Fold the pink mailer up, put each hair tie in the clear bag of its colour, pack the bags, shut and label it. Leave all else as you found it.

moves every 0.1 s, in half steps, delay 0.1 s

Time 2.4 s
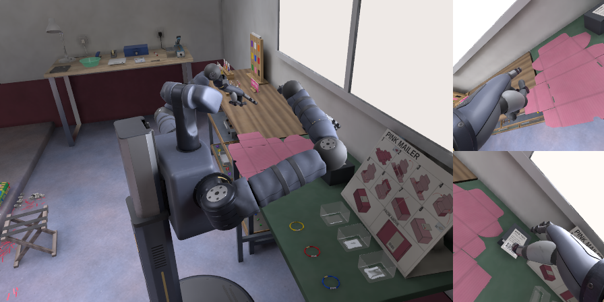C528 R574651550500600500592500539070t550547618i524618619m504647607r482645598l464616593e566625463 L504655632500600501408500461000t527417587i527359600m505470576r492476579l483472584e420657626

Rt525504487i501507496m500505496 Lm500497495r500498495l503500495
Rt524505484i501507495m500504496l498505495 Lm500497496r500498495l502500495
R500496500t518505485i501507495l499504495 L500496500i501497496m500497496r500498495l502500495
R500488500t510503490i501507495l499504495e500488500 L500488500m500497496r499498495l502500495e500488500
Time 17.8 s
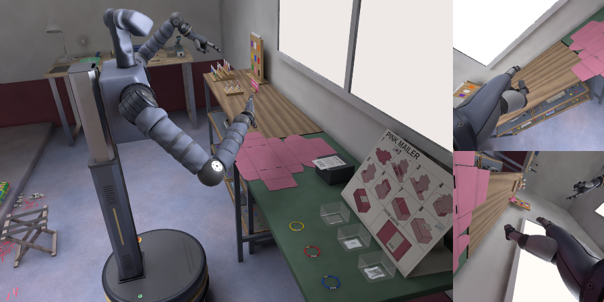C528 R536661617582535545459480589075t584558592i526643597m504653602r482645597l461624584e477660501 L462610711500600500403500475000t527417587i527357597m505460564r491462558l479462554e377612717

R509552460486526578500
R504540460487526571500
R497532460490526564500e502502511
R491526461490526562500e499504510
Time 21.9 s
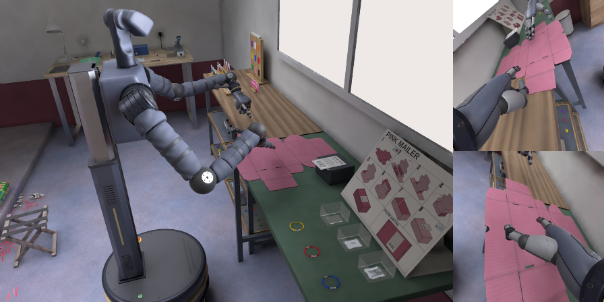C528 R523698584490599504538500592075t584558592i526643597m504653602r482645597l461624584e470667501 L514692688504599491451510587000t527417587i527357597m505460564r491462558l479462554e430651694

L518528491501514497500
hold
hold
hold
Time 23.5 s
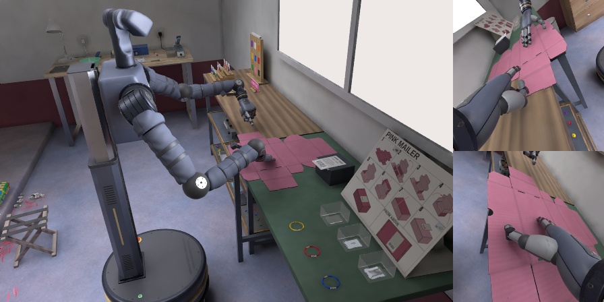C528 R522712583493599508539495592077t584559592i526644596m502658596r481648593l461624584e463671499 L517698686505599490460511591000t527417587i527357597m505460564r491462558l479462554e435650691

R457516495i502498502m504487516r503487513 L501500502
R456516493492498507500m508487515r505487514
R456518493491500508500t499501500i500500501m511488513r506488513 L502500499
R458520492i499501500m512492509r505490511
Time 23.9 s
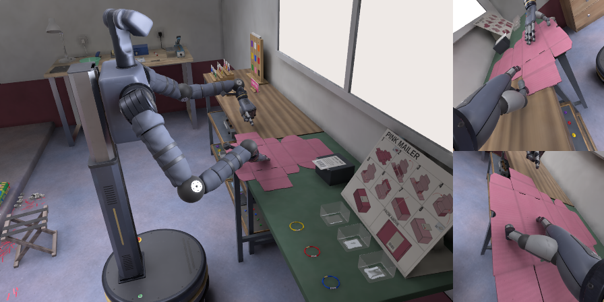C528 R515712583494599509541494591075t583559591i528642598m503655600r483645598l461624584e459672495 L517698686505599490460511591000t527417587i527357597m505460564r491462558l479462554e435650691

R455520492489498509500i499501499m511494506r504490510
R455520492489498509500m506496504r501491508
R456520493i500501498m499502498r497494506
R458520492489500509500i500504495m491506493r494495505
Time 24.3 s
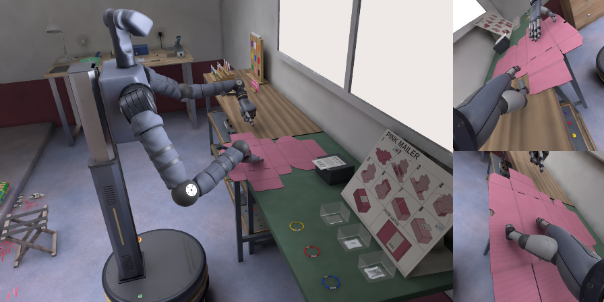C528 R508712582494599509542494590073t583560591i527642599m511655600r485645598l461624584e454673492 L517698686505599490460511591000t527417587i527357597m505460564r491462558l479462554e435650691

R458520492i501505493m486505492r494494506
R458516492i501505493m485504492
R461514493i502505494m488498501r502490512
R474512495492500507500i503504493m500493509r509488514
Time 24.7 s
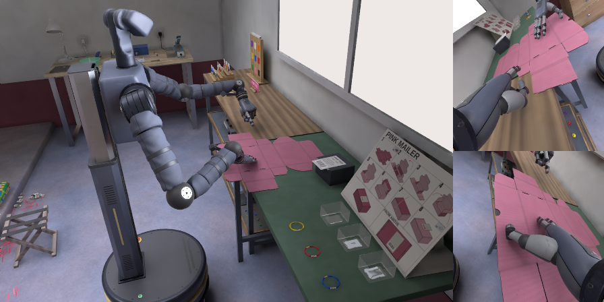C528 R500713582494599508543495590078t583560591i527646594m496661591r475649592l461624584e450674490 L517698686505599490460511591000t527417587i527357597m505460564r491462558l479462554e435650691

R486512497i502503496m508493511r515488514
Ri499496505m515488515r515488514
Ri498495508m514488514r514487513
Ri498495507m514486515r510486513
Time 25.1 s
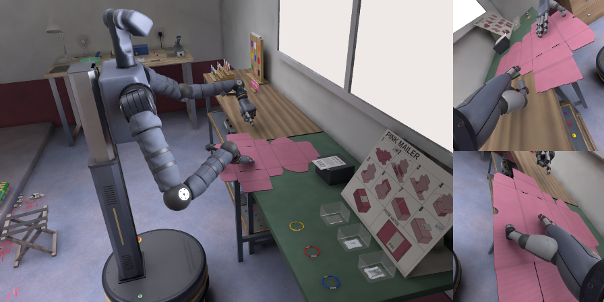C528 R499712582494599509544495590077t583560591i528647592m503657597r487647595l461624584e449674489 L517698686505599490460511591000t527417587i527357597m505460564r491462558l479462554e435650691

Rm512486514r503488512
Rm506486514r493488511
Rm498486514r488490510
R491520496m491486514r487491508
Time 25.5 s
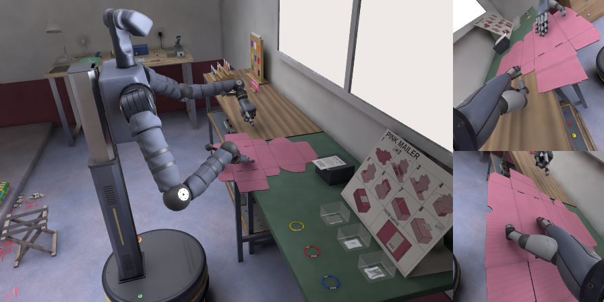C528 R499711582494599510544493589073t583560591i527644597m511654601r491643599l461624584e449674489 L517698686505599490460511591000t527417587i527357597m505460564r491462558l479462554e435650691

R488522496m487486513r487494506 B502500498
R485522495486498508500m487486512r487495504 L505500497 B505500495
R483522491486498508500m489486512r487497502 L511502491501502502500 B509500491
R482522490m494487512r489498501 L515502486 B511500488
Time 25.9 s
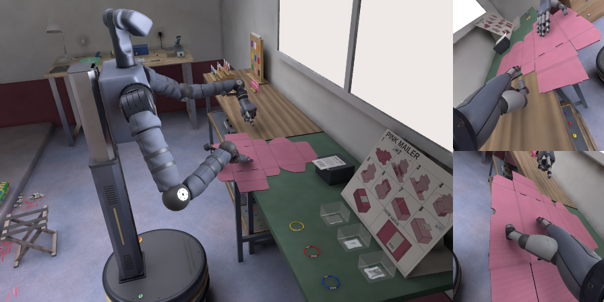C528 R497711583495599510542493590073t583560591i527644597m500654601r480643599l461624584e449674489 L519697685505599490461511591000t527417587i527357597m505460564r491462558l479462554e439650691

R483522491487500510500m500486513r494499500 L515502486500502500500 B511500488
R483522494m506486514r503500501 L509502492500502500500 B510500490
R486520497489500509500m509485514r511499502 L501500502 B507500493
R491518501m510485514r514497504 L495500508500498500500
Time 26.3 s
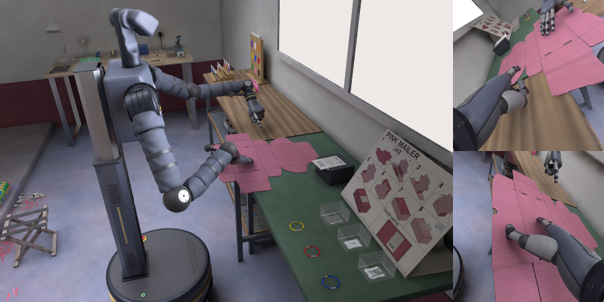C528 R498712581495599509544494590074t583560591i527644597m503656599r477646596l461624584e449674487 L529698680504599490465510593000t527417587i527357597m505460564r491462558l479462554e448650689

R493518504489500509500m509485514r514495505 L491500512
R491518505489498509500m505487513r513493506 L489500513500498500500
R490518506489496509500m501489512r506493506 L493500511
R492518502m496491511r498494506
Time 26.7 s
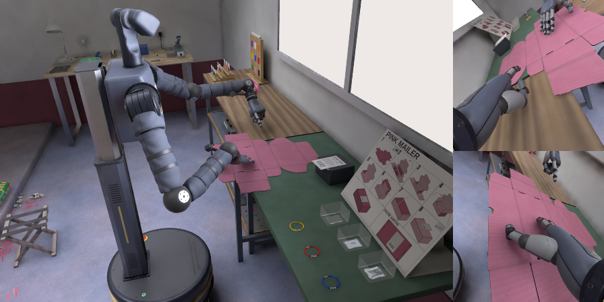C528 R499712581495599510544493589074t583560591i527644597m510654600r491644598l461624584e449675489 L528697682504599491464510593000t527417587i527357597m505460564r491462558l479462554e446650690

Rm492491510r488495506
Rm489490511r487497505
Rm489490510r487496505
Rm491492508r487496503
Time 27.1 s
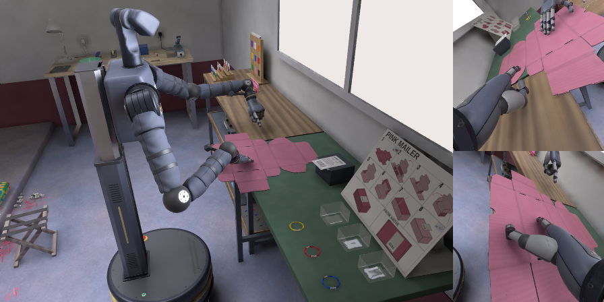C528 R498711582495599510543493590074t583560591i527644597m501654601r482645598l461624584e449675488 L528697682504599490464510593000t527417587i527357597m505460564r491462558l479462554e446650691

Rm495500500r489496502
R503502501500500500500m500506493r493502496 L503506501
R503498501499502503500m505506493r502503496 L502520503497502499500
R503494501494506506500m509505493r511503497 L501536506495502499500
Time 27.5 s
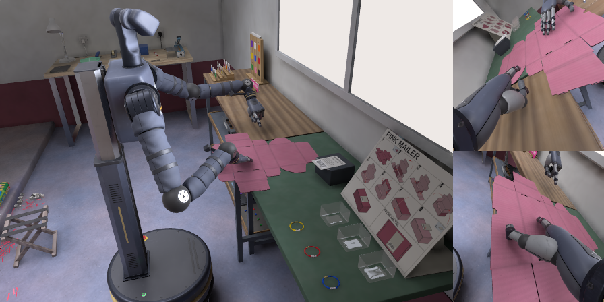C528 R498711582497599513542489590074t583560591i527644597m499656600r472644597l461624584e448675488 L528698682504599490464511593000t527417587i527357597m505460564r491462558l479462554e446650690

R500490500494506506500m505500500r510500500 L501544509493502497500
R498488501498504504500m501495506r505499502 L499546510493504497500
R500490500498504504500 L501546509493504497500
R499492498498504504500 L501544506493502497500
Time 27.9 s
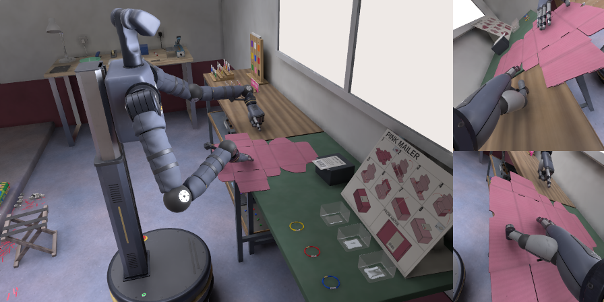C528 R498710582494599510545494589074t583560591i527644597m505656599r482646596l461624584e450675489 L528708684505599485467516593000t527417587i527357597m505460564r491462558l479462554e451649686

R499496498498504501500 L500528504495502499500
R500498500
L498502501t500501500
Lt501501499
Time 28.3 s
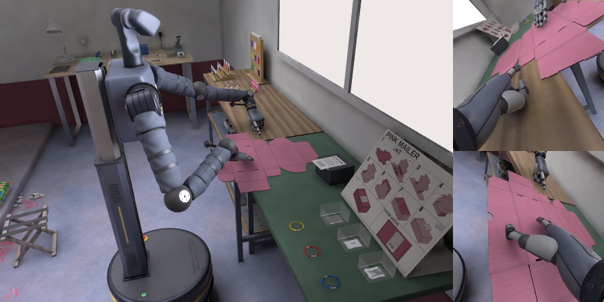C528 R498709582493599509547495588073t583560591i527644597m505654601r482645597l461624584e450675489 L528713684506598481468520593000t527416587i527357597m505460564r491462558l479462554e456646683

Lt502503499
Lt502504501
Lt501505502
Lt500505501
Lt500504500
L498504501t500501498
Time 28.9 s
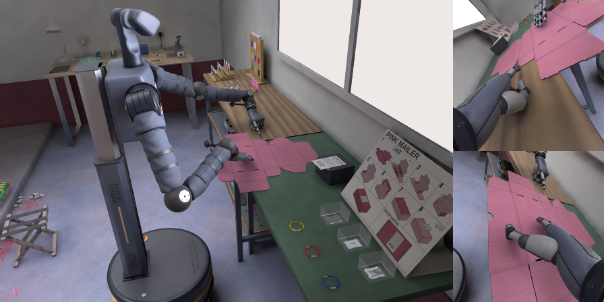C528 R498709582493599509547495588073t583560591i527644597m505654601r482645597l461624584e450675489 L528713684506598481468519593000t528421583i527357597m505460564r491462558l479462554e456646683

Lt501499495
Lt502496495
R500504500501500497500 Lt503494495
R497510499499500491500 Lt500496502m500500499
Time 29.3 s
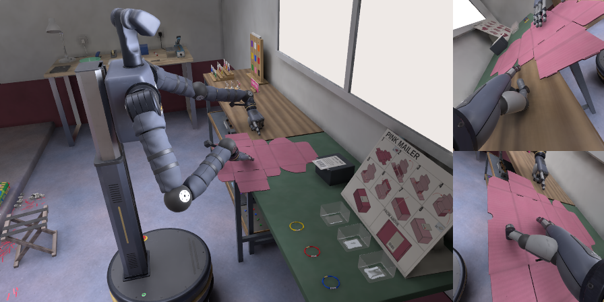C528 R498709582494599510547494588073t583560591i527644597m505654601r482645597l461624584e449675489 L528713685506598482468519593000t530417578i527357597m505460564r491462558l479462554e456647683

R497516499497500488500 Lt496498508m501499499
R498518501499500487500 L499498498t495500510m501499499
R498516501500500484500 L499498498502500499500t496501506m501499499
R500512500503500477500m499499501
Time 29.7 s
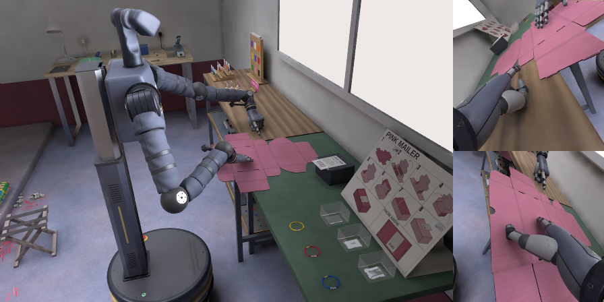C528 R498712582505600509547490588073t583560591i527644597m505654601r482645597l461624584e445676488 L528713684506598482468519593000t526416586i527357597m506459563r491462558l479462554e454648684

R500510500505500474500t503493500m499498502 Lt500502501m499501501
R502510499505500474500t506486501m499497504 Lt503504500
R502510499505500474500t505485501m499497504 Lt502506503
R503512501505500474500t503485502m500496505 Lt501507503
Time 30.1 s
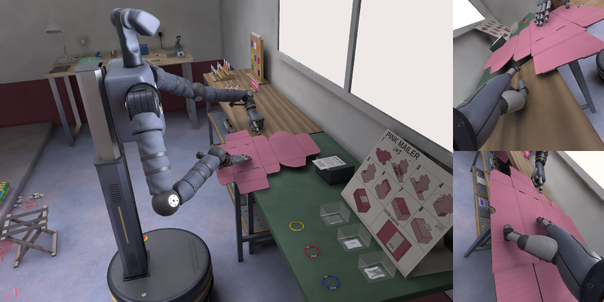C528 R499714582524596513544477587082t587551590i527644597m504654602r482645597l461624584e437677486 L528713684506598482468519593000t528418585i527357597m505460564r491462558l479462554e454648684

R503510501503500477500t503487501 L502502487t500506503
R502508499502500487500t500495501 L508504463500504500500t500504501
L514506442500506500500t501500496
L516506434500506500500t502496491
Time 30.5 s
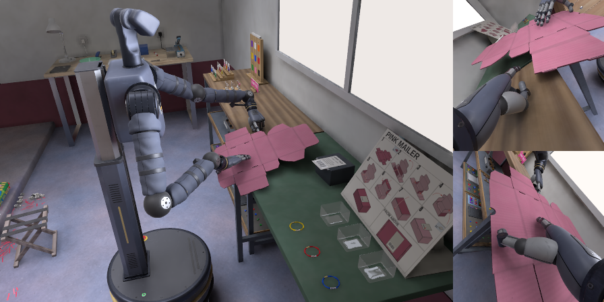C528 R499714583534593516541470586091t589542591i527644597m503652603r482645597l461624584e433678486 L529712678506598482470519594000t528422585i527357597m505460564r491462558l479462554e453651683

L516506434500508500500t503493488
L516504437500508500500t504491487
L519500438500506500500t499496502
L516500437500506500500t495499510
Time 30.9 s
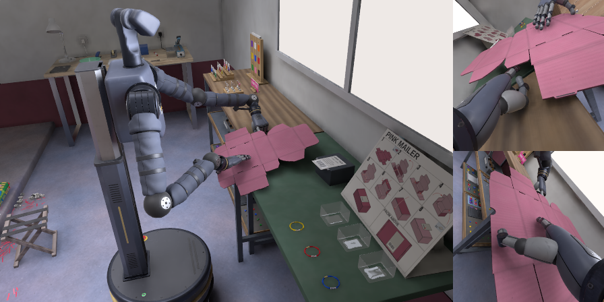C528 R499714583534593516541470586091t589542591i527644597m504653603r482645597l461624584e433678486 L533713664505598482475519595000t532414573i527357597m505460564r491462558l479462554e454654678

R501502497495500508500m501501498l499500500 L513500448500506500500t494502513i500499499
R501498497491500524500t502500498m502502497 L508500474
R499494498488500535500t503499497 L503498493t498501504m501499500
R498492501489500539500t504499496m503500500 L503494501500502500500t499501502
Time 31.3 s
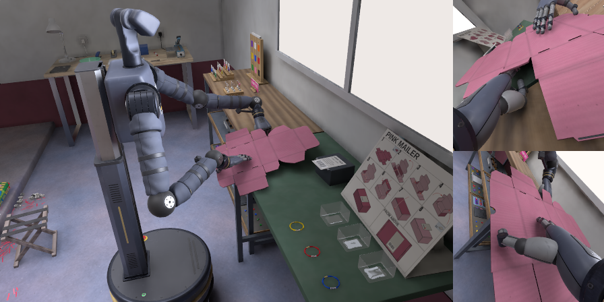C528 R499714582521597512544479587092t590542589i527644597m505656598r482646597l460624584e439677486 L534713657504598482478519596000t526415586i527356597m505460564r491462558l479462554e456655675

R497498499489500539500t503500496m502497504r500499501 L504490502500504500500t502503500i500501500
R497514495490500541500m501493509r500497504 L506488499499506498500t502502500
R496522493489498537500m499492510r500493508 L506488499t500500501i501499498m499501500
R497524495m497490513r499489513 Lt498499501i502495494
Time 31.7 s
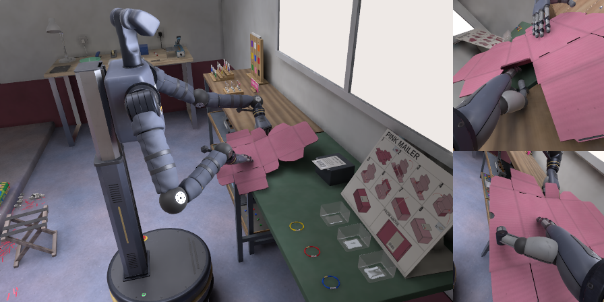C528 R498712582498599512547491588094t593542586i527644597m506659595r483650591l460624584e447675487 L535711657504598482481518596000t527417587i525361601m506459564r491462558l479462554e458653674

R498524497488500514500m496487515r498487515 Li504492491
R495526496m494486515r497487515 Lt499499500i504491490
Rm493488514r496486515 Li505491489
Rm493486515r496486514 Li504492488
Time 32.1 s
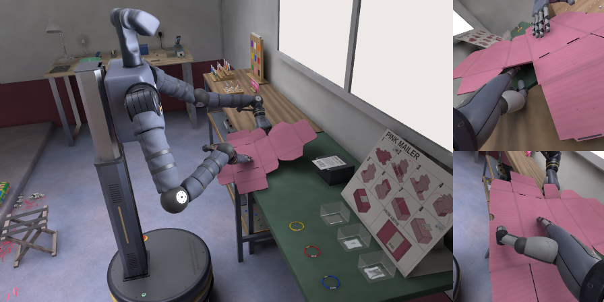C528 R497711583498599513547490588093t593542585i527644597m504657598r482648594l460624584e447675487 L535711657504598482480518596000t525416587i527355596m505460564r491462558l479462554e458653674

Rr497486514 Li503495492
Rm496490511r498486514 Li502496493
Rm498491509r500486514 Li501495493
Rm499492508r502486514 Li500495493
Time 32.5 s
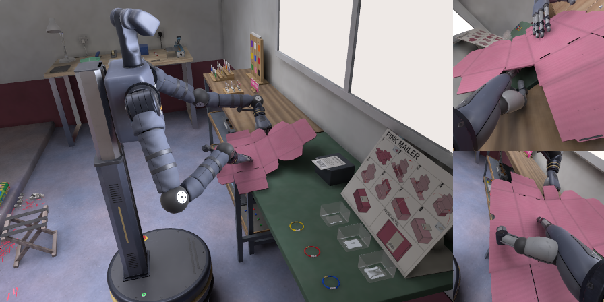C528 R497711583498599513546489588092t593542585i527644597m503656599r480647595l460624584e447675487 L535711657504598483480518596000t525416587i528355596m505460564r491462558l479462554e458653674

Rm501492509r504486514 Li499495493
Rm502488513r505487514 L497486495498506501500i499495493
Rm502486514r505486514 L485466490499518503500i499495493
R495528491486500515500m500486515r503486514 L474454488500522504500i502496493
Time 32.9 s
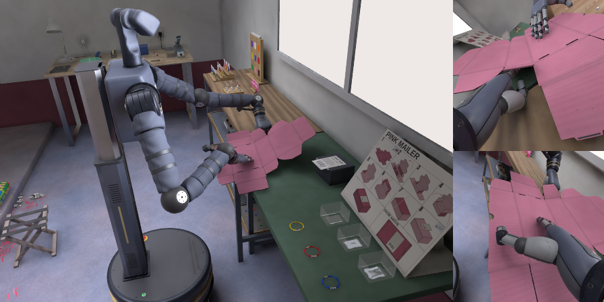C528 R498711583498599513547489588092t593542585i527644597m507656599r484647595l460624584e447675487 L533709657502599483485517597000t525416587i523355596m505460564r491462558l479462554e457652675

Rm498486514r501487514 L464456487505518509500i507496494e479502527
Rm494486514r497486514 L459462490514510515500i511496494
R499526494m488486513r493487512 L459468494521502520500i513499497
Rm486486512r489492507 L467472496525498522500i511502500
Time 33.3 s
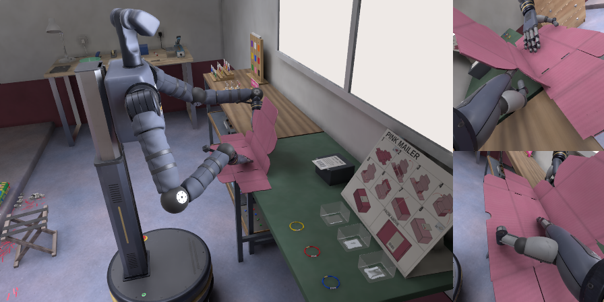C528 R497712583496599513546490588090t593542585i527644597m508652603r485643600l460624584e448675487 L525700656491599494491506599000t525416587i529353593m505460564r491462558l479462554e453653681

Rm486488511r488495503 L475472497528498523500i507503502
Rm486489509r489497501 L479474496529500522500i502506506
Rm488490509r492499499 L481476495529500522500i498507509
Rm489490509r498500499 L483478494529500522500i494505507
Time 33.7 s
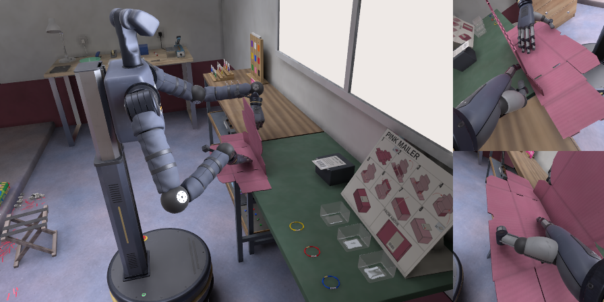C528 R496712583496599513544490589091t593542585i527644597m503654601r475644597l460624584e448675487 L519694655476596514489482598000t525416587i528356596m505460564r491462558l479462554e455650681

Rm491490510r506501500 L479484492532502523500i495505506
Rm492489511r512500501 L478490490532504523500i499505506e522474494
Rm493487513r514498504 L476496487533504524500i508504506e524466497
Rm494486514r514496505 L481504492522504517500i513504505e517472501
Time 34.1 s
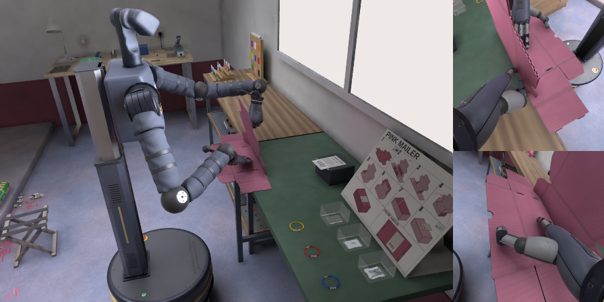C528 R497712582496599512545491589092t593542585i527644597m504656599r485647595l460624584e448675487 L514689654462586535492460591000t525416587i517357596m505460564r491462558l479462554e459644680

Rm494486514r510494507 L498514504500504500500i513504505
Rr502492509 L512520516483506487500i513504504
Rm492485514r492493508 L515524521475506482500i513503502
Rm490485514r486499501 L515524517473506481500i513501499
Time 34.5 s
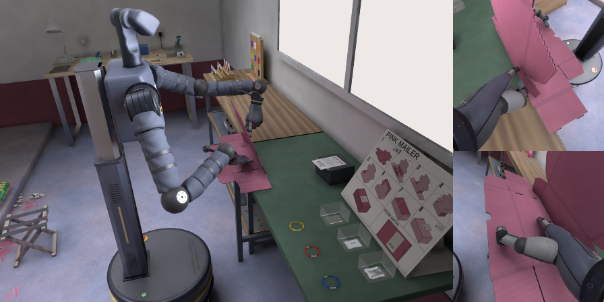C528 R497712583496599513545490589091t593542585i527644597m505654601r490645598l460624584e448675487 L517692655470592524489472595000t525416587i526357598m505460564r491462558l479462554e457644684

Rm490485514r486503496 L517524513473506481500i513501499
Rm490486513r486503493 L520526509473506481500i512500498
Rm491486513r487503493 L519528508472506480500i508500499
Rm492485514r497503496 L520530507472506480500i502498499
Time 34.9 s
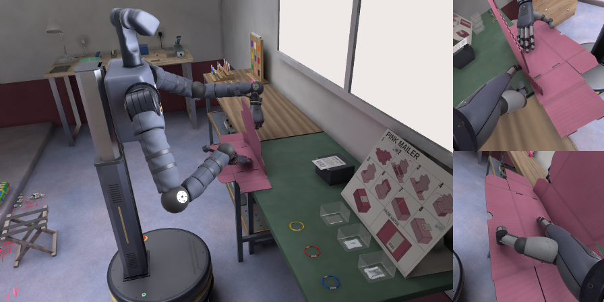C528 R497713583495599512545491589092t593542585i527644597m504655599r474647594l460624584e448675487 L520696656481598507488491599000t525416587i534357596m505460564r491462558l479462554e453648685

Rm492485514r507503496 L523532507472506480500i495499501
Rr511500502 L530532508472504477500i487500502
Rm493486514r508495507 L538536512475500478500i487503503
L537536527481492481500i487500499
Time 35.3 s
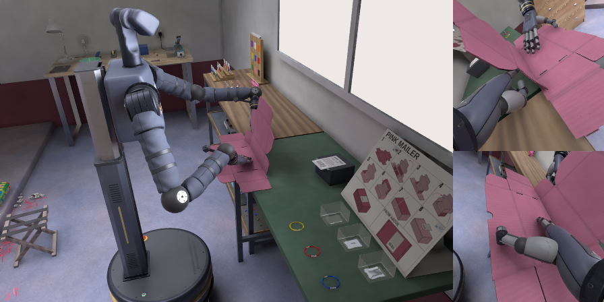C528 R497713582495599512545491589092t593542585i527644597m504656599r482648593l460624584e448675488 L527703657497599487490513599000t525416587i522357598m505460564r491462558l479462554e453651682

Rm494486514 L529532548490482487500i496495493
Rr500495505 L513524569497480495500i506495494
Rm493485514r500493508 L500514577502484499500i510497497
Rr500492509 L492506580505486501500i508500500
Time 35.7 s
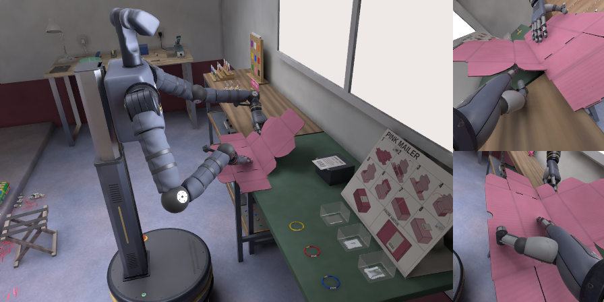C528 R497712583495599512545491589092t593542585i527644597m504655599r482646596l460624584e448675488 L530707670504598482479518596000t525416587i523355595m505460564r491462558l479462554e454649683

Rm493486514r500491510 L489504579508488502500
Rm493488512r500491510 L490502564508492502500i501501502
Rm493490511 L495500531i500502502
Rr500491509 L502502508
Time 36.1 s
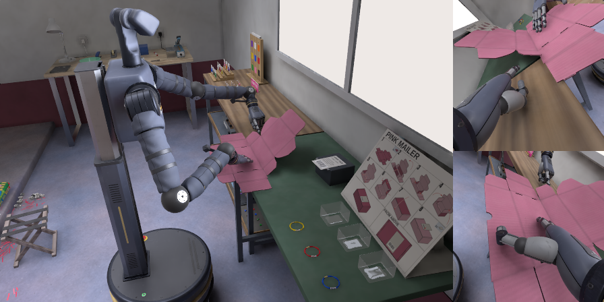C528 R497712583496599512545491589091t593542585i527644597m504654601r482645598l460624584e448675488 L528707683504599487473514595000t525416587i527356596m505460564r491462558l479462554e452647687

L504502500i500499498
Rm493488512r500493507 Li501496495
Rm493489511r500494506 Li501495494
Rm493490510r499495505
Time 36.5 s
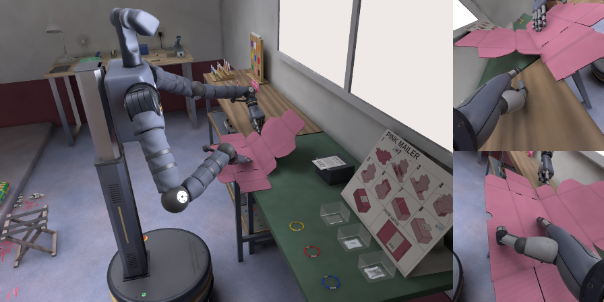C528 R497712583496599512545491589092t593542585i527644597m504655601r482645598l460624584e448675488 L528707683504599487473514595000t525416587i527356596m505460564r491462558l479462554e453647686

Rm493491508r499495504 L504504500i500499499
Rm493492507
Rm493492508
Rm493489511r500494507
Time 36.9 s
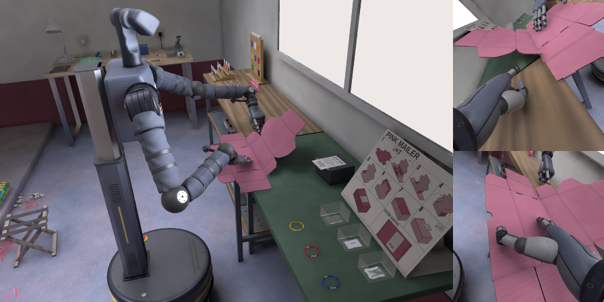C528 R497713582495599512545491589092t593542585i527644597m504656599r482646595l460624584e448675488 L529708683504599487473513595000t525416587i527355595m505460564r491462558l479462554e453647686

Rm493489512
Rr500495507 L502504499
Rm493490511 L483512491504502502500
Rm493488512r500494507 L465518481509506504500
Rm493487513r499492509 L474508469511512503500
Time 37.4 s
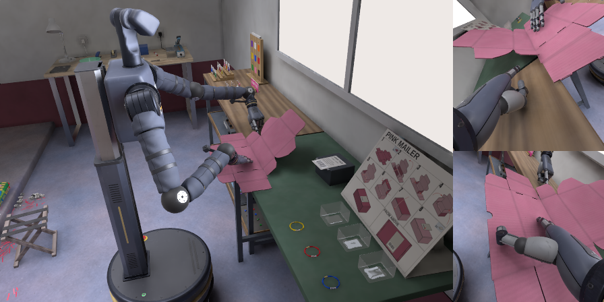C528 R497712582496599512545491589092t593542585i527644597m504656599r483646596l460624584e448675488 L525709681503600491475510596000t525416587i527355595m505460564r491462558l479462554e447651689

Rm493485514r499491510 L498490462509516499500
Rm493485514r500492509 L500478465506510494500
Rr500496504 L485474472505502490500
Rm493487513r499501499 L468474475504496484500
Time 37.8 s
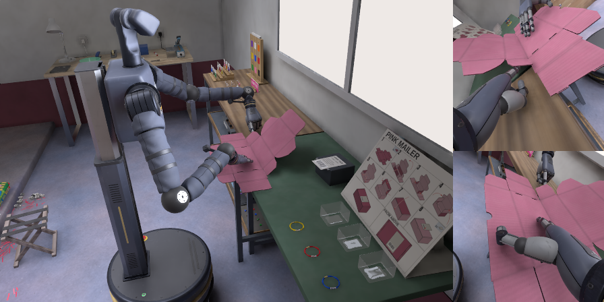C528 R497712583496599513545491589091t593542585i527644597m505654601r483645598l460624584e448675488 L522705673507600497482505598000t525416587i527355595m505460564r491462558l479462554e441653692

Rm493487512r498504494 L463476469504494479500i501498497
Rm493488512r498504493 L466480460504492479500i502496493
Rm493487513r498504493 L473486451505492481500i504496494e433510521
Rr499505493 L484494446507494480500i505496494
